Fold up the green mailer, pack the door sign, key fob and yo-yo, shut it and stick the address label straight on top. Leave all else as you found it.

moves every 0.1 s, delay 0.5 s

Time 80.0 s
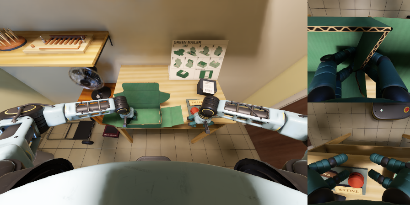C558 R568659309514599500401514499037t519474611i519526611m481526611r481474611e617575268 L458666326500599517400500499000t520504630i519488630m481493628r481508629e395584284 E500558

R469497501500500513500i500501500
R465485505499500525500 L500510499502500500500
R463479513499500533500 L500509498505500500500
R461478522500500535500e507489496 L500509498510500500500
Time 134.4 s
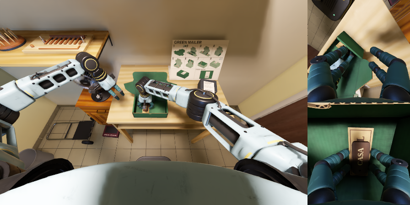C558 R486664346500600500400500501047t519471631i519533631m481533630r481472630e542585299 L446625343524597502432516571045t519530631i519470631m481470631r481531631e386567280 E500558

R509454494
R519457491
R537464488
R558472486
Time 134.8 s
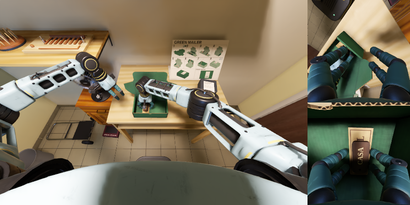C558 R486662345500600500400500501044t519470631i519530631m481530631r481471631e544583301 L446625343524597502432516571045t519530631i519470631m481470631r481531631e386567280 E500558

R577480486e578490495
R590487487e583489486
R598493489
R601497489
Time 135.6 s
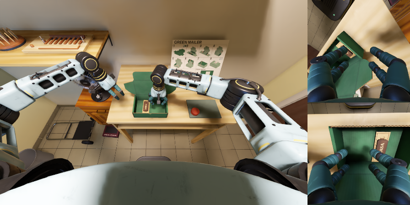C558 R513641340500600501400500501044t519470631i519530631m481530631r481471631e582574300 L446624343524597502432516571045t519530631i519470631m481470631r481531631e386567280 E500558

R566517490e529494469
R557522490e522495474
R543522491
R528517493
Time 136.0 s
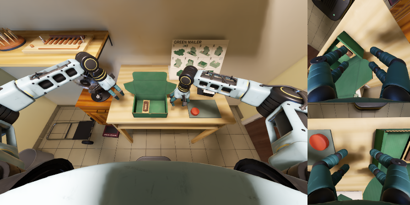C558 R544641337500600501400500501044t519470631i519530631m481530631r481471631e604572287 L445624343524597502432516571045t519530631i519470631m481470631r481531631e386567280 E500558

R514509496
hold
hold
hold
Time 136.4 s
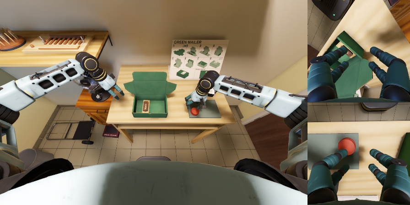C558 R565647335500600500400500501044t519470631i519530631m481530631r481471631e613570277 L445624343524597502432516571045t519530631i519470631m481470631r481531631e386567281 E500558

hold
hold
R499500499
R498500498
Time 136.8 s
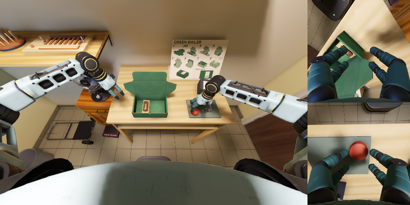C558 R570651334500600500400500501044t519470631i519530631m481530631r481471631e614570276 L445624343524597502432515571045t519530631i519470631m481470631r481531631e386567281 E500558

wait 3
R500499499
hold
Rt500494500i500506500m500506500r500494500
R501503500t500489500i500511500m500510500r500489500
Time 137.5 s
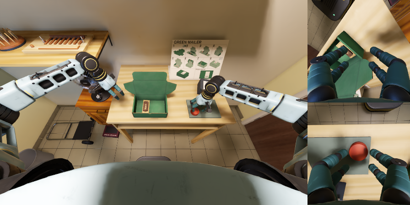C558 R570651333500600500400500501044t519470631i519530631m481530631r481471631e614570276 L445624343524597502432515571045t519530631i519470631m481470631r481531631e386567281 E500558

R501506501i500510500m500510500
R502509501
R502509501
R502510500
R501511499
R500513499
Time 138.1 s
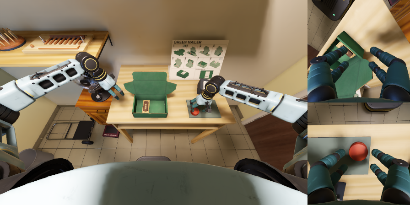C558 R570652334500600500400500501060t519461631i519538631m481537631r481463631e614571276 L445624343524597502432515571045t519530631i519470631m481470631r481531631e386567281 E500558

R500515499
R500515499
R500515499
R500513499
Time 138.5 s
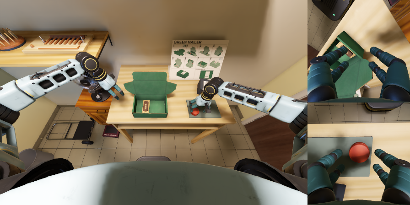C558 R571655334500600500400500501065t519459631i519540631m481540631r481460631e613572276 L445624343524597502432515571045t519530631i519470631m481470631r481531631e386567280 E500558

R500510499
R500507499
R500505499
hold
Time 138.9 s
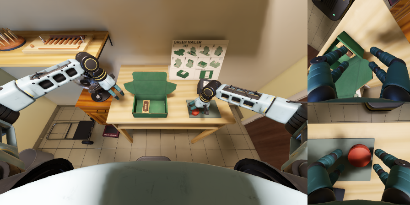C558 R571660334500600500400500501065t519459631i519540631m481540631r481460631e612574277 L445624343524597502432515571045t519530631i519470631m481470631r481531631e386567280 E500558

hold
hold
hold
Rt500505500i500495500m500495500r500505500
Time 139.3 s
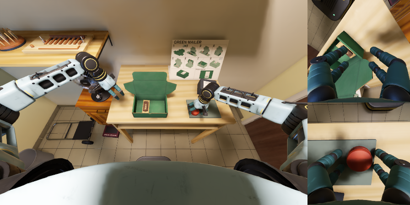C558 R571663334500600500400500501065t519459631i519540631m481540631r481460631e611575278 L445624343524597502432515571045t519530631i519470631m481470631r481531631e386567281 E500558

hold
Rr500505500
Rt500505500i500495500m500495500r500505500
R500500499t500505500i500495500m500495500r500505500
Rt500505500i500495500m500495500r500505500
Rt500505500i500495500m500495500r500505500
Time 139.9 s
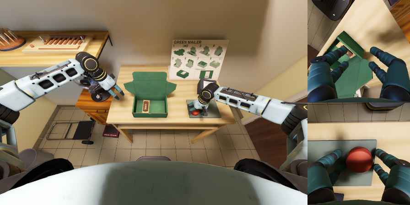C558 R571664334500600500400500501061t519461631i519539631m481539631r481461631e611575278 L445624343524597502432515571045t519530631i519470631m481470631r481531631e386567281 E500558

Rt500505500i500495500m500495500r500505500
Rt500505500i500495500m500495500r500505500
Rt500503500i500499500m500495500r500505500
Rt500505499i500493499m500493499r500507499
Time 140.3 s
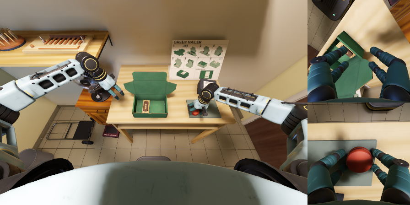C558 R571664334500600500400500501050t519467631i519533631m481533631r481467631e611575278 L445624343524597502432515571045t519530631i519470631m481470631r481531631e386567281 E500558

Rt500509497i500484496m500485496r500514496
Rt500514496i500478493m500478493r500520494
hold
R500496499i500480494m500480494
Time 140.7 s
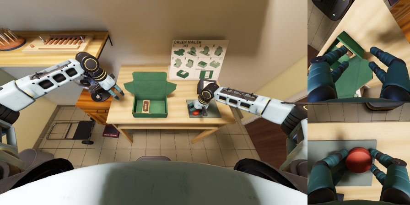C558 R571664334500600500400500501042t519471632i519530631m481530631r481471631e611575278 L445624343524597502432515571045t519530631i519470631m481470631r481531631e386567281 E500558

R500492499
R500484499
R500477499
R493469500
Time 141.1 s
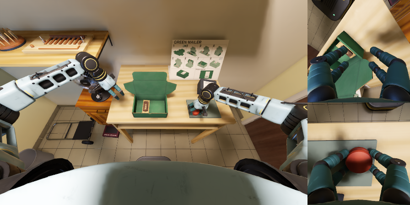C558 R571664334500600500400500501038t519473631i519528631m481528631r481473631e611575278 L445624343524597502432515571045t519530631i519470631m481470631r481531631e386567280 E500558

R481463502
R459460505
R434458509e474495534
R416464510e460499545
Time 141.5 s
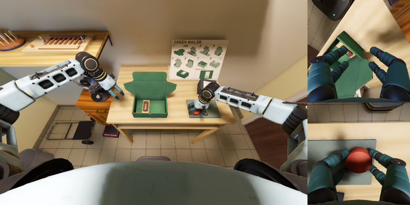C558 R571661334500600500400500501038t519473631i519528631m481527631r481473631e612574277 L445624343524597502432516571045t519530631i519470631m481470631r481531631e386567280 E500558

R408475509
R408486507
R411493505
R417498504
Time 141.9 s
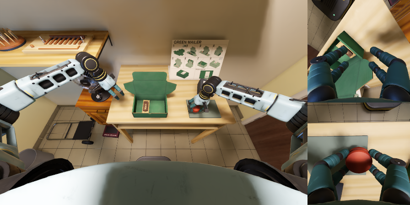C558 R563649335500600500400500501038t519473631i519528631m481527631r481473631e609572281 L445624343524597502432515571045t519530631i519470631m481470631r481531631e385567281 E500558

R424503504
R435507504e442507518
R447509503e450505512
R464508502
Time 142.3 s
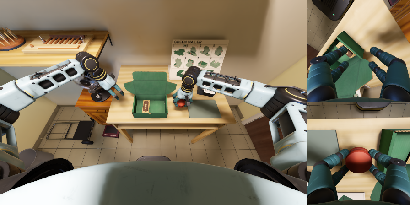C558 R534641339501600500400501501038t519473631i519528631m481527631r481473631e592573296 L446624343524597502432516571045t519530631i519470631m481470631r481531631e386567280 E500558

R481505501
hold
hold
hold
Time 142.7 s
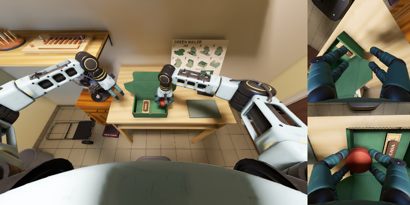C558 R509642340501600499400501501038t519473631i519528631m481527631r481473631e573576303 L446624343524597502432515571045t519530631i519470631m481470631r481531631e386567280 E500558

hold
hold
hold
hold
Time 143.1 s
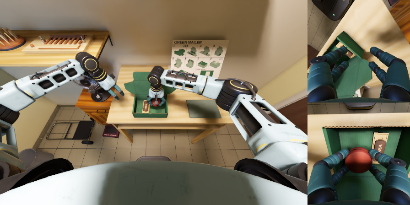C558 R502644341501600500400501501038t519473631i519528631m481527631r481473631e568577304 L446625343524597502432516571045t519530631i519470631m481470631r481531631e386567280 E500558

R502500499
hold
hold
R502499499
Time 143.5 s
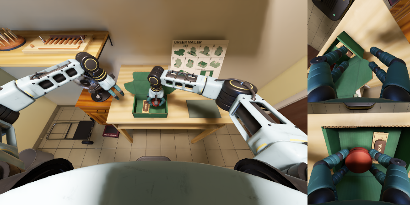C558 R502644341500600500400500501038t519473631i519528631m481527631r481473631e568577304 L446625343524597502432516571045t519530631i519470631m481470631r481531631e386567280 E500558

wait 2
R501513501 L505482506503511498500
R501528503500501500500 L509465513506522496500
R501545502 L515454518508529495500e511486517
R501553501 L518453520508530495500e515487520
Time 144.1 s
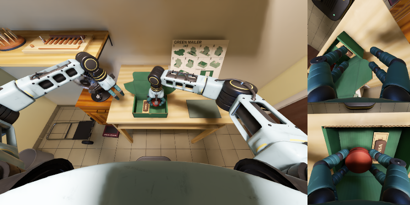C558 R503644341500600500400500501038t519473631i519528631m481527631r481473631e568577304 L446625343524597502432516571045t519530631i519470631m481470631r481531631e386567280 E500558

R502546499 L522456520507528495500e519487523
R502532499 L524461519507526495500e522491524
R501517499 L528466518506523495500
L531470517505520496500
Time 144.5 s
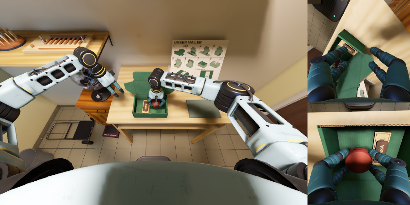C558 R502652342501600500400501502038t519473631i519528631m481527631r481473631e566580303 L448616346528596502447514583045t519530631i519470631m481470631r481531631e388565283 E500558

L535474517504518497500
Rt499512497i501481495m501481495r501519495 L539478517504516497500
Ri501481495m501481495r501519495 L544482516504514498500
Ri501481495m501481495r501519495 L544486515503511498500
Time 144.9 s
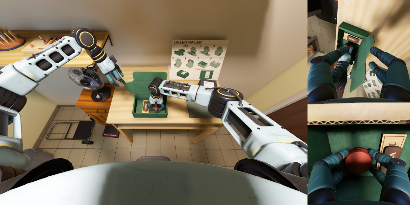C558 R503664342501600500400501502038t519473631i519528631m481527631r481473631e562585301 L455603353534594500475509596045t519530631i519470631m481470631r481531631e394561290 E500558

Ri501481495m501481495r501519495 L533490510502507499500
Ri501481494m501481494r501519494 L519494504
Ri501481494m501481494r501519494
Ri501481494m501481494r501519494
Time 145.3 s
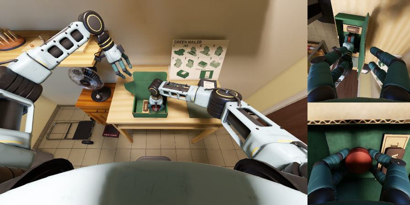C558 R502665342501600500400501502038t519473631i519528631m481527631r481473631e562585301 L467595359537593496495506600045t519530631i519470631m481470631r481531631e405559298 E500558

Ri501481494m501481494r501519494
Ri501481495m501481495r501519495
Rt499506499i501490498m501490498r501510498 L502503500t500495500i500505500m500505500r500495500
Rt500501500i500501500m500501500r500500499 L504507501498500500500
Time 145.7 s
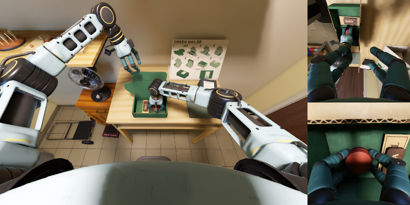C558 R502665342500600500400500502038t519473631i519528631m481527631r481473631e562585300 L475593362537593495501504600045t519530631i519470631m481470631r481531631e412558302 E500558

R501493498t500498500i500502500m500502500r500498500 L506513501497500500500i500505500m500505500r500495500
R501482498t500496500i500504500m500504500r500496500 L507517500497500500500t500495500i500505500m500506500r500495500
R502468498t500496500i500503500m500503500r500496500 L508519498t500495500i500505500m500506500r500495500
R503455497t500497500 L509520497i500505500m500506500r500495500
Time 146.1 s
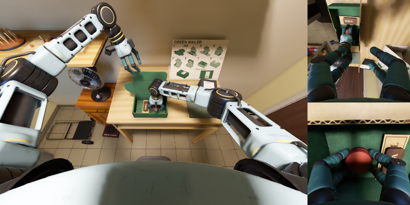C558 R502665342500600500400500502039t519473631i519528631m481528631r481473631e562585301 L475593362537593496501504600044t519530631i519470631m481470631r481530631e412558302 E500558

R508453495500500501500t500498500e520479506 L508517497t500496500i500505500m500506500r500495500e504504501
R517458493500500502500t500498500m500501500 Lt500496500i500505500m500506500r500495500
R532468489499500505500i500501500m500501500r500499500 L503504498t500496500i500505500m500506500r500495500
R547477485499500509500 Lt500496500i500505500m500506500r500495500
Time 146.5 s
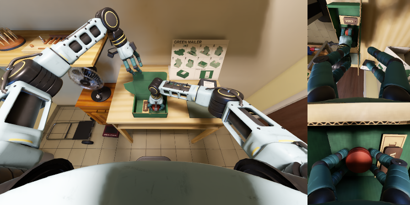C558 R502660342500600500400500502046t519470631i519531631m481531631r481470631e564584301 L477598362537592493501507600031t519523631i519476631m481477631r481524631e415560303 E500558

R553486484499500510500 Lt500496500i500505500m500506500r500495500
R548495486500500510500 Lt500496500i500505500m500506500r500495500
R540505489500500508500t499500500 Lt500496500i500505500m500506500r500495500
R535513492500500506500 Lt500496500i500505500m500506500r500495500
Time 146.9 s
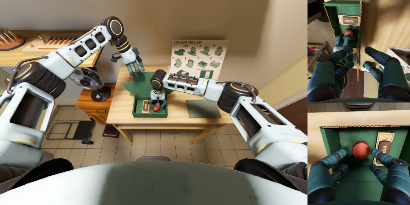C558 R507646340498600500400498502049t519467631i519532631m481532631r481468631e574578302 L479603362537592493501508600021t519518631i519482631m481483631r481519631e415561303 E500558

R527516495499500504500 Lt500496500i500505500m500506500r500495500
R517516497 L499500498502500500500t500496500i500505500r500495500
R508513498 L499499497505500500500t500496500i500505500m500501499r500495500
R502511498 L499500495510500500500t500499499i500501499m500503498r500498499
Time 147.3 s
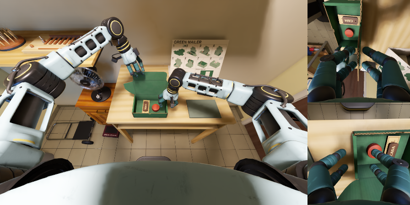C558 R522644336487599501401487502050t519467631i519533631m481533631r481467631e592577294 L479603362537593493501507600011t519514631i519487631m481490631r481513631e415561303 E500558

R500508498 L498500491519500500500t500492496i500512493m500517491r500486493
R500505499 L498502485530500500500t500485492i500524485m500529483r500475485
L498504479540500500500t500480488i500531478m500534476r500468477
R500504499500500499500 L498506475546500499500t500481489i500530480m500532478r500467477
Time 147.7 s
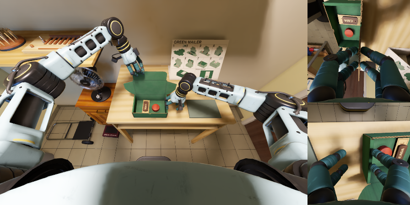C558 R529649335483599500401483502050t518467631i519533631m481533631r481467631e598578290 L479603362537593494501506600002t519510631i519492631m481493632r481509632e414561303 E500558

L498509473548501499500i500529480m500530478
L498513474547502499500m500529479
L499516476544502499500m500528480
Ri500498500 L499520479541502499500m500527481
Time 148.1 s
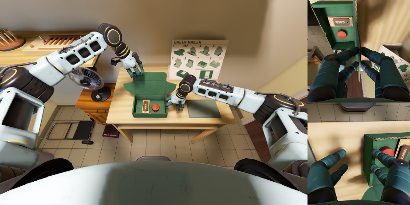C558 R529650335482598500402482502051t518467631i519534631m481534631r481467631e598579290 L479603360536591522501476597000t519507630i519494630m481496630r481509631e402563297 E500558

Ri500498501m500498501 L499522483538501499500
Ri500497501 L499525486537501499500
Rm500498501 L499527489535501499500i500527482r500465476
L499528492534500500500
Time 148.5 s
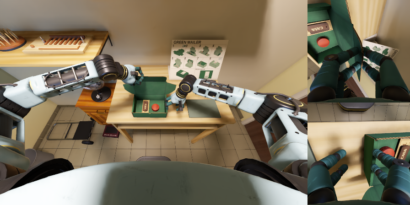C558 R529650336482598500402482502052t518467631i519535631m481534631r481467631e597579291 L478606353537567565501430572000t519508630i519495629m481498629r481511632e389569285 E500558

L499530495532500500500
Ri500497500m500498500 L499531498532500500500i500526483r500465475
L499531501530500500500e520532493
L499529503527500500500
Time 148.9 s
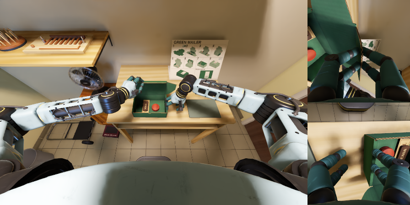C558 R529650336482598500402482502051t518467631i519534631m481534631r481467631e598579291 L479611349538533586500407536000t519508630i519496629m481498630r481510631e387581276 E500558

L499526505523500499500m500531478r500468477
L499524507519500499500
L499520509515500499500
L499518511511501499500i500524483m500533476r500470479
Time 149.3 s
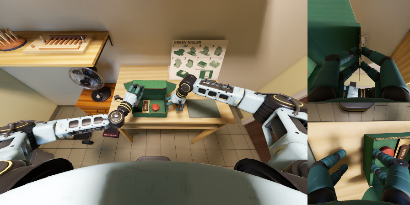C558 R529650336482598500402482502050t518467631i519534631m481533631r481467631e598579291 L479619349538500592501400500000t518509630i519496629m481496631r481508630e391593271 E500558

L499514509507501499500
L499510506
hold
L499506501
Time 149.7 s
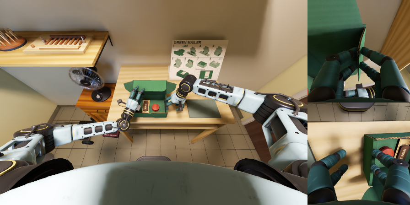C558 R529650336482598500402482502050t518467631i519533631m481533631r481467631e598579291 L479625351538477590500403475000t518510630i519497629m481494632r481507630e398600272 E500558

R500504499 Li500524484m500535475r500472481
hold
L499505499t500484493i500518489m500528483r500478487
L499499494493501500500t500494498i500506496m500510495r500492496
